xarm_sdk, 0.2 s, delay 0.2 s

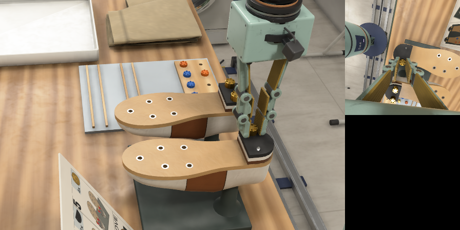R 484 31 1077, 0 0 -100, 100 10 0, 20. Base. Camera 818 810 1737, -17 -77 -62, -98 18 5
arm.set_servo_cartesian([483.8, 31.2, 1077.4, -179.9, 0.0, 95.6])
arm.set_gripper_position(98)
base.move(0.0, 0.0, 0.0)

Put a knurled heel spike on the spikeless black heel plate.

arm.set_servo_cartesian([483.6, 31.2, 1077.4, -179.9, 0.0, 57.5])
arm.set_gripper_position(48)
base.move(0.0, 0.1, 0.0)
